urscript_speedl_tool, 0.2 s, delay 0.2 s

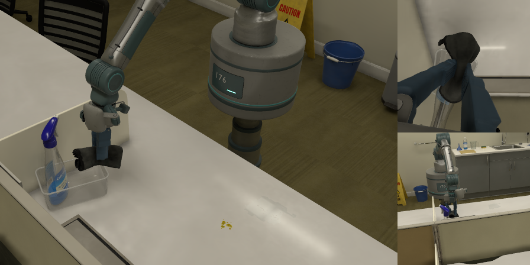R -236 887 1069, -10 99 -6, 47 0 -88, 15. Camera 1022, 3 60 80, 100 -5 0

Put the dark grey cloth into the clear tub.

speedl(in_tool([-0.008, -0.001, 0.002, -0.01, -0.01, 0.02]), a=5)
rq_move(255)
